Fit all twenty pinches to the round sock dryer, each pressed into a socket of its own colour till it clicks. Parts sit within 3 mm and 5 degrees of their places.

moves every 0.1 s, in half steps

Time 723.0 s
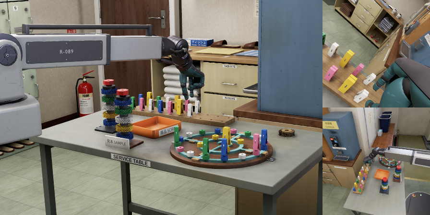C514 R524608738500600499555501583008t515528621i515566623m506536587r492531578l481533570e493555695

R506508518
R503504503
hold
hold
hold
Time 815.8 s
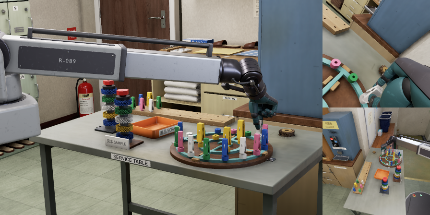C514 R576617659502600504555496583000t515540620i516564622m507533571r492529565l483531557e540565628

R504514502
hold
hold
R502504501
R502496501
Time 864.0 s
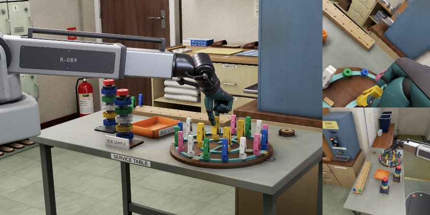C514 R541614664501600501555499583000t516536621i516563622m507533570r492529565l483531557e505560632

R504514502
hold
hold
R504504502
R504494502
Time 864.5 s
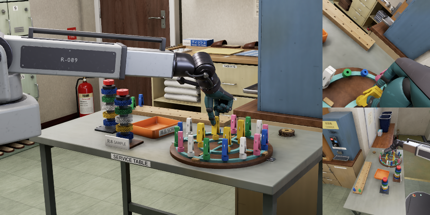C514 R541613664500600501555499583000t516536621i516562622m507533570r492529565l483531557e505560632

R502494501
hold
hold
R501498503
hold
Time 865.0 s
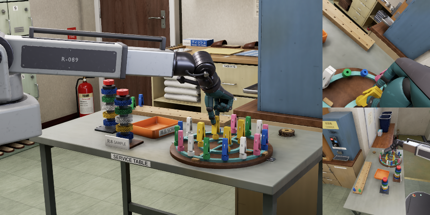C514 R541613664500600501555499583000t516536621i516562622m507533570r492529565l483531557e505559632

R502500501t502521490i503479493r500500499l500499500
R502502501t500501500i500501500r500499500l501500500
R502504501t500499500r499500500l500501500
Rr500501500l500501500
R502494501t500500499i500501500r500501500
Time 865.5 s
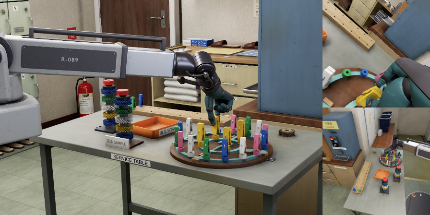C514 R541613664500600501555499583001t516533622i516564622m507533570r492529565l483532557e505559632

R502484501t500500499
R496472509t500496499i499505500m500500501l500500501
R486462524t499492500i499505501m500502505r500500503l500500504
R469466548t499494501i500503501m500501510r499500503l500500509
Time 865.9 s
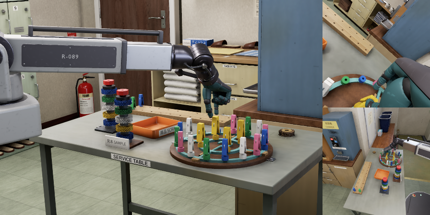C514 R539606667500600501555499583008t516528621i515569623m507534573r492529566l483531559e504554634

R453482571t499497501m500500509r499501510l500500510
R444492587i500499500m499502509l500500506
R443496591m499503505r499502507
R443498589m499503506r500501503l500501502
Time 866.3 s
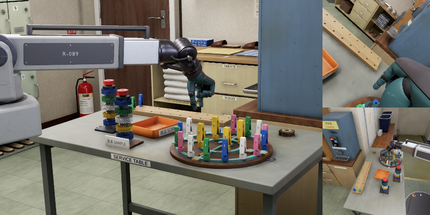C514 R527604686500600500555500583011t515526622i515568623m506536583r491531576l482531566e494552648

R441500588m500501503r500501502l500501505
R443500591
R443500591m500500501r500500501l500501502
R443498589m500500501l500500501
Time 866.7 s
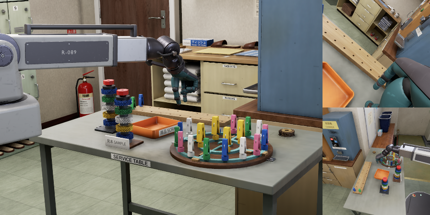C514 R514604706500600500555500583011t515527622i515568623m506536586r491531578l482532570e483552664

R441500588
R443500591l500500501
R443500591
R443500589
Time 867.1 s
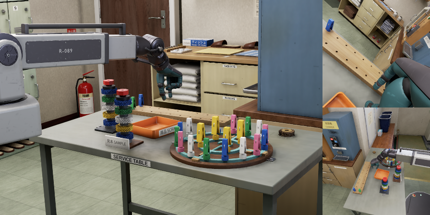C514 R501604726500600500555500583011t515527622i515568623m506536586r491531578l482532570e472552681

R441500588
R443500589
R443502589500502500500
R443502589
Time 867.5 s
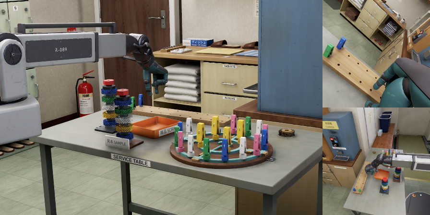C514 R488605745500600499556500583011t515527622i515568623m506536586r491531578l482532570e462552698

R443502589
R443504589
R444506587
R446508584
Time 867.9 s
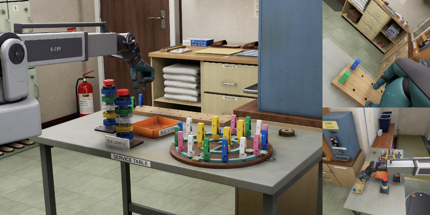C514 R475606765500600499556500583011t515527622i515568623m506536586r491531578l482532570e452553716

R451510577
R461514562
R475516539
R487512521
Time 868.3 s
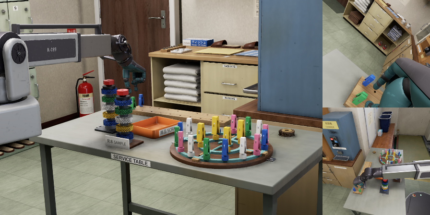C514 R467609777500600500556500583011t515527622i515568623m506536586r491531578l482532570e445555729

hold
hold
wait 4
R503500497
hold
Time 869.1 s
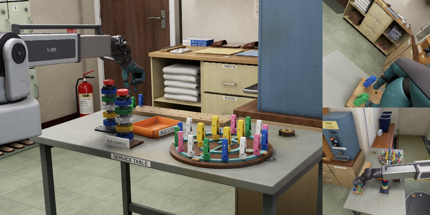C514 R467609777500600500556500583011t515527622i515568623m506536586r491531578l482532570e445556729

hold
hold
R499510502
R498522504t500502500i501497500
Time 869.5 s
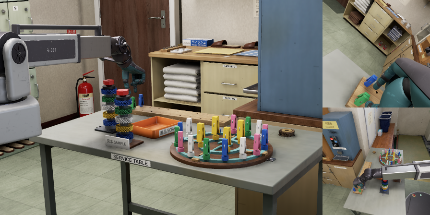C514 R467611777500600500556500583011t515527622i515568623m506536586r491531578l482532570e445557729

R499536502t500505500i501494499
R502544501
R502538501t499505500
R502526501t500504500i500501500
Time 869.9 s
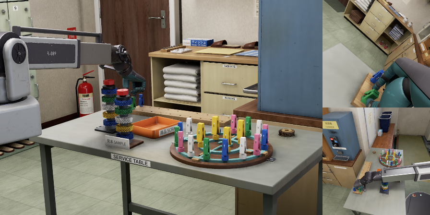C514 R467619778500600500556500583002t515532622i516562622m506536586r491531578l482532570e445564730

R501514498t500504500i500503501
R501508498t500505500i499503501
hold
Rt500505500i500497500
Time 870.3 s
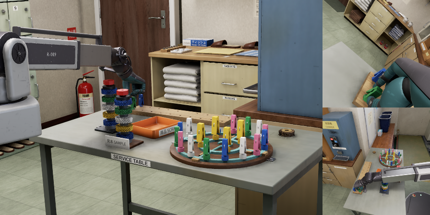C514 R467620778500600500556500583000t515536622i515566623m506536586r491531578l482532570e444566730

Rt500499500i500499500
Rt501511496i502488498m500500499r500500498l501500499
R503498499t503522489i504477493m500498496r500499496l501499497
R503488499t503525487i504475492l502499496
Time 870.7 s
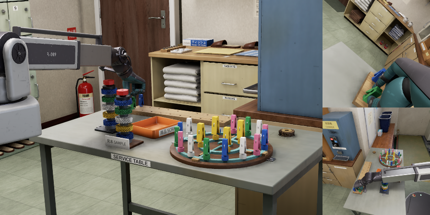C514 R467620777500600500556500583000t515538622i516563622m506535584r492531576l482532568e445565730

R503476497t503521490i503479494m500498496r500499496l502499496
R509456489t503519492i503480494m500498496r500499496l502500496
R519440475t502517493i503482495m500498496r500499496l501499496
R534446449t502517493i502485496m501499496r500499496l501499496
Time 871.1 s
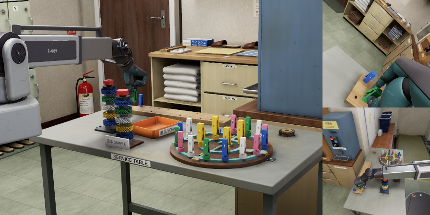C514 R469610774500600500556500583000t515537622i516562622m506533580r492530572l484531563e446558727

R550460426t502517493i502486496m501499496r500499496l500499496
R558474414i502487497m501499496r500499496
R560482414t502516494m500499496r500499496l500500498
R560488412i501488497m500499496r500499496l501501498
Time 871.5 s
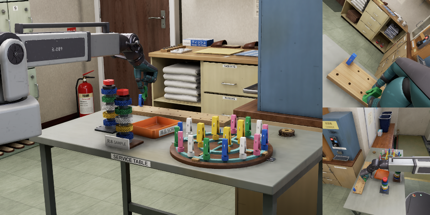C514 R482605755500600500556500583000t515536622i516562622m507532575r492528568l483530559e455552711

R560492412m500499496r500500496
R561494411t502516494m500500497r500500496l500501499
R561496411m500500497l500501499
R560498412i502489497r500500497
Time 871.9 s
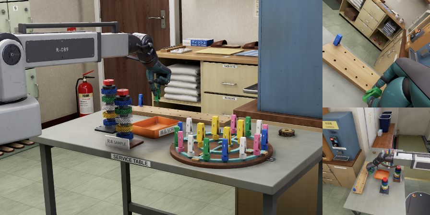C514 R494603736500600500556500583000t515536622i516562622m507532572r492528565l483531557e465551694

R560500412499502502500
R561502411
R561502411
R561502411498500499500
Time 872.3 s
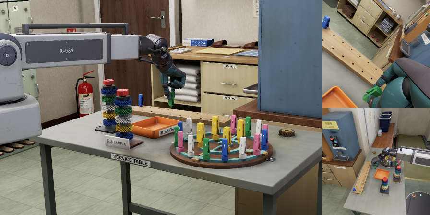C514 R507604716499600501556500583000t515538622i516564622m507532571r492528565l483531556e475551677

R561502411
R560504412
R560506412
R560510412
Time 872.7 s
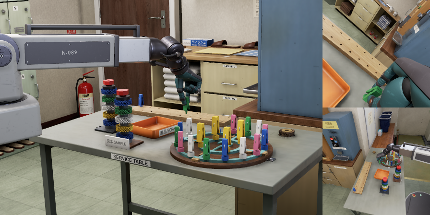C514 R520605697499600500556500583000t515538622i516564622m507532571r492528565l483531556e485552661

R560514414
R552520422
R546524432
R530528458
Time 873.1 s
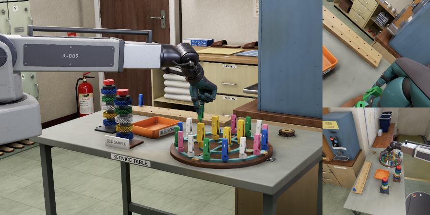C514 R531609681499600500556500583000t515538622i516564622m507532571r492528565l483531556e495555647

R514528482
R504518495
hold
Rt503513495i502486497m500501499r500501498
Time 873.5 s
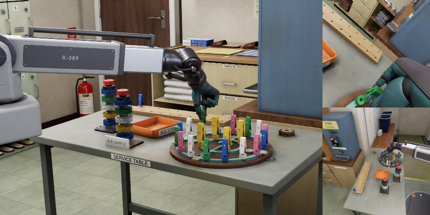C514 R532612680500600500556500583000t515538622i516564622m507532571r492528565l483531556e497558645

hold
hold
hold
hold
R499500502
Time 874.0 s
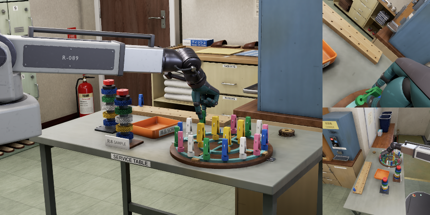C514 R531612680500600500556500583000t516537622i516563622m507533570r492529564l483531556e497558645

hold
hold
hold
R500504500498500499500
R501510498499500497500
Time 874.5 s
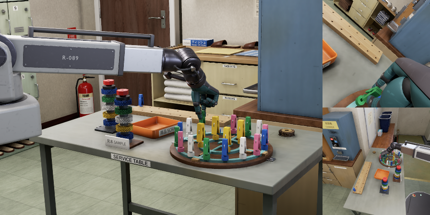C514 R531612680500600499556501583000t516537622i516563622m507533570r492529564l483531556e496558646

R501512498499500497500
R502512501
R502512501
R502510501
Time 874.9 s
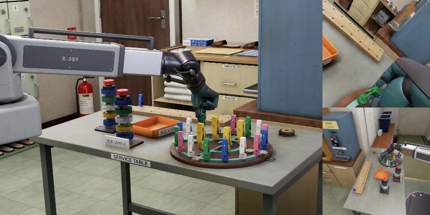C514 R531615680501600499556500583000t516537622i516563622m507533570r492529564l483531556e496561646

R500506500
hold
hold
hold
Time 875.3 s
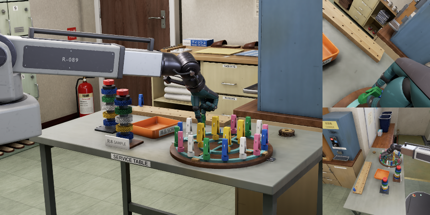C514 R531616680501600499556500583000t516537622i516563622m507533570r492529564l483531556e496561646

R502510501t503525488i503477493m500500502r499500500l500500502
R502518501t505537478i506464484l500500503
R502522501t507540474i508461481m500500501l501500502
R503530499r500500498
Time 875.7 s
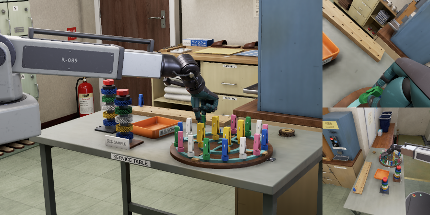C514 R531617680502600499556500583000t516538622i516562622m507533571r492529565l483531557e496563646

R503532499t506538475i508459479m500500499l501500500
R504532502
R504524502
R502516501
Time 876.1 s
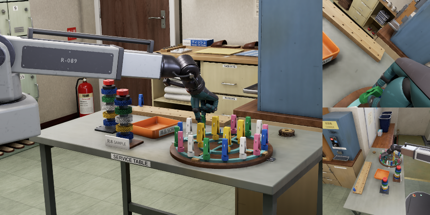C514 R531617680502600500556499583000t515538621i516562622m507533571r492529564l483531557e496563646

R502516501
hold
hold
R503506499
R503496499
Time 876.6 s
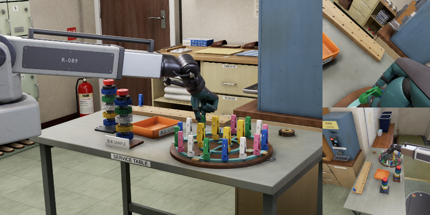C514 R531617680501600499556500583000t516538621i516562622m507533571r492529564l483531557e496563646

R502496501
hold
hold
R502500501t502522490i503478493r500500499
R502502501t500499500i500499500r501500500l501500500
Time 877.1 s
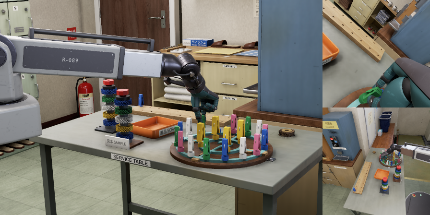C514 R531617680501600499556500583000t515537622i516562622m507533571r492529564l483531557e496562646

Ri500501500r499500500l499500500
R503500499r499500500l499500500
R501490498t500501499i500501500r499500500l500500501
R499478502t500500499i500501500l501500500
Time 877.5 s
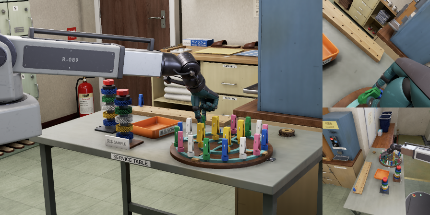C514 R531615680501600499556500583000t516535622i516564622m507533571r492529565l482531557e496561646

R494464515t500496499i500505500m500500501l501500501
R484456532t500493500i500506500m500502505r500501505l500500502
R470466561i500504500m499502510r500501506l500500506
R458484584i499500501m499501506l500500510
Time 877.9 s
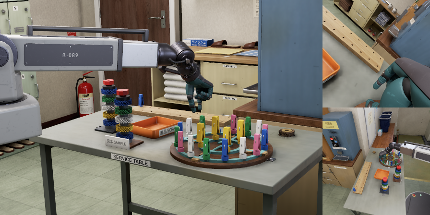C514 R526608690501600499556500583007t515529621i516569623m507534577r492530570l483531560e492555652

R453494593m499502510r500502508l500501507
R452496595m500501506r499501507l500501508
R452498595i500499500m500501506r500501504l500501506
R452498595m500501503r500501502l500501502
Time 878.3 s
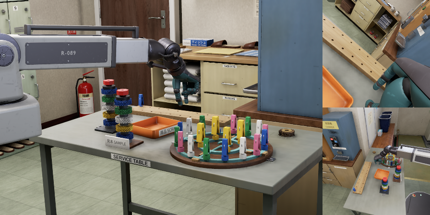C514 R515607711501600498556501583008t515528621i515567623m506535585r491531577l482532569e484554669

R452498595502498501500m500501503l500501502
R452500595m500501502
R453500593502500501500
R453500593
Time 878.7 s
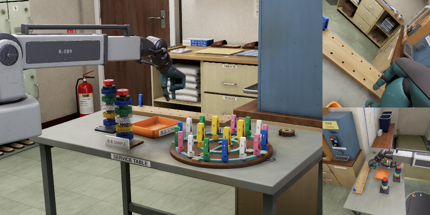C514 R505607731501600499556501583008t515528621i515567623m506536587r492532578l482533570e475554687

R453500593502500501500l500500501
R454500596
R454500596
R453500593
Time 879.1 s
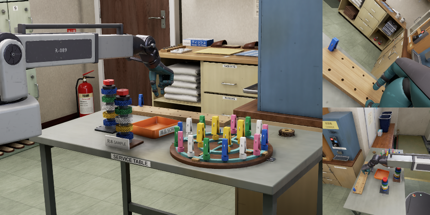C514 R494607752501600499556501583008t515528621i515567623m506536587r492532578l482532570e468554705

R453500593
R453500593
R453502593504500502500
R453502591
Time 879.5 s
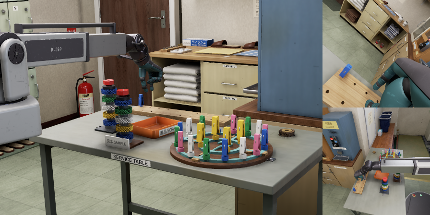C514 R483607773500600500556500583008t515528621i515567623m506536587r492532578l482532570e460554724

R456504586
R461506577
R472508556
R484508532
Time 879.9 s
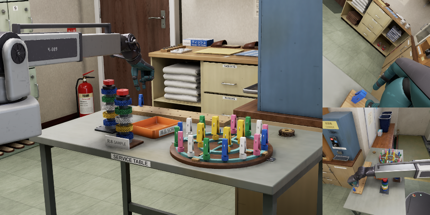C514 R476609788500600500556500583008t515528621i515567623m506536587r492532578l482532570e453556739

R494504515
hold
hold
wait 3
R502500496
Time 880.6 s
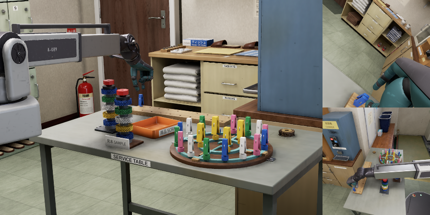C514 R475609789500600500556500583008t515528621i515567623m506536587r492532578l482532570e452556741

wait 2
R503498499
hold
R503500499
R501510503
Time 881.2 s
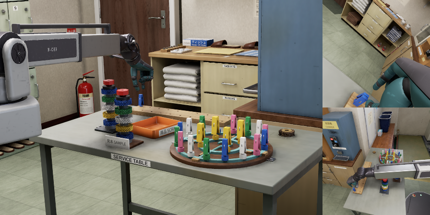C514 R475609789500600500556500583008t515528621i515567623m506536587r492532578l482532570e452556741

R500522504t499501501i500498500
R501536503t500504500i501494499
R502544501
R502536501t500505500
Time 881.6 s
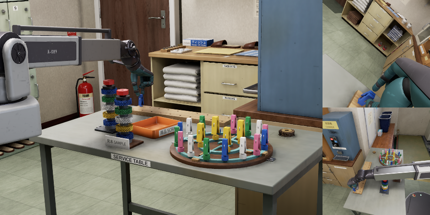C514 R475616789500600500556500583003t515531622i516562622m506536587r492532578l482532570e452562741

R501526498t500504500i500501500
R501514498t499504500i499503500
R503508499t500501500i499507501
Rt501509497i501493499m500499498r500499498l500500499
